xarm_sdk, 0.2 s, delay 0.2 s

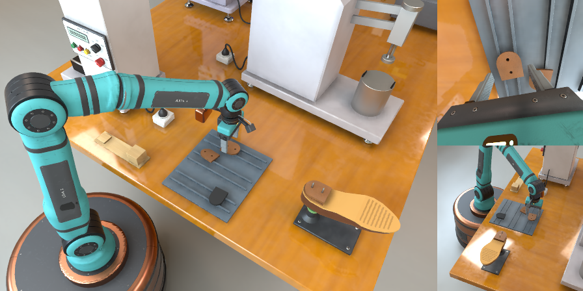R 508 387 52, 0 0 -100, -26 -97 0, 73. Base. Camera 662 -421 1001, -15 63 -76, 97 25 1
arm.set_servo_cartesian([507.9, 387.0, 52.3, -179.9, -0.2, -14.8])
arm.set_gripper_position(567)
base.move(0.0, 0.0, 0.0)

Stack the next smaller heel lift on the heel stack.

arm.set_servo_cartesian([507.6, 386.6, 30.3, -179.9, -0.2, -14.8])
base.move(0.1, 0.0, 0.0)
